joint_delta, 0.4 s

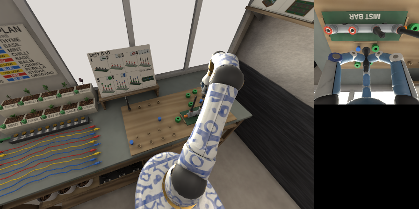R joints 48 45 10 67 -7 69 -98, 484 -389 932, 0 0 -100, 51 86 0, 8, tips 0 -13 132, 10 5 132, -11 6 132. Torso joints 493. Base. Camera 14 125 1514, 62 -22 -75, -34 -94 0

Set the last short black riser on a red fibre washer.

R563494495514501491435492t500505497i493495495m508496495 B500500500
